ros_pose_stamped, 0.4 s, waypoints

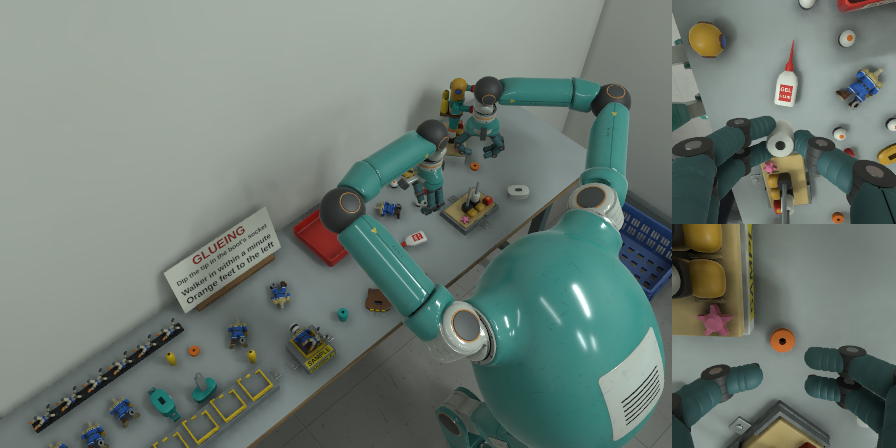R 496 -325 58, -1 -1 -100, -70 -71 2, 29, tips 0 -24 130, 12 22 131, -12 22 131. L 421 -30 156, 0 1 -100, 98 -21 0, 12, tips 0 15 145, 12 -14 146, -12 -15 146. Base. Camera -266 797 1475, 47 -38 -80, -65 -76 -3
right_pose: {position: {x: 0.4958, y: -0.3252, z: 0.0583}, orientation: {x: 0.924, y: -0.381, z: -0.005, w: 0.007}}
right_gripper: {position: 0.0291}
right_thumb: {thumb_x: 0.0000, thumb_y: -0.0238, thumb_z: 0.1299}
right_index: {index_x: 0.0115, index_y: 0.0224, index_z: 0.1310}
right_middle: {middle_x: -0.0115, middle_y: 0.0223, middle_z: 0.1309}
left_pose: {position: {x: 0.4207, y: -0.0298, z: 0.1563}, orientation: {x: -0.776, y: -0.630, z: 0.000, w: 0.003}}
left_gripper: {position: 0.0121}
left_thumb: {thumb_x: 0.0000, thumb_y: 0.0145, thumb_z: 0.1453}
left_index: {index_x: 0.0115, index_y: -0.0144, index_z: 0.1459}
left_middle: {middle_x: -0.0115, middle_y: -0.0150, middle_z: 0.1460}
base: {forward: 0.0000, left: 0.0000, turn_left: 0.000}

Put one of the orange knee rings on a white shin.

right_pose: {position: {x: 0.4956, y: -0.3253, z: 0.0582}, orientation: {x: 0.924, y: -0.381, z: -0.005, w: 0.007}}
right_gripper: {position: 0.0288}
right_thumb: {thumb_x: 0.0000, thumb_y: -0.0237, thumb_z: 0.1299}
right_index: {index_x: 0.0115, index_y: 0.0225, index_z: 0.1309}
right_middle: {middle_x: -0.0115, middle_y: 0.0224, middle_z: 0.1308}
left_pose: {position: {x: 0.4007, y: -0.1938, z: 0.1493}, orientation: {x: -0.706, y: -0.708, z: 0.000, w: 0.001}}
left_gripper: {position: 0.0000}
left_thumb: {thumb_x: 0.0000, thumb_y: 0.0055, thumb_z: 0.1421}
left_index: {index_x: 0.0115, index_y: -0.0079, index_z: 0.1434}
left_middle: {middle_x: -0.0115, middle_y: -0.0082, middle_z: 0.1434}
base: {forward: 0.0000, left: 0.0001, turn_left: 0.000}
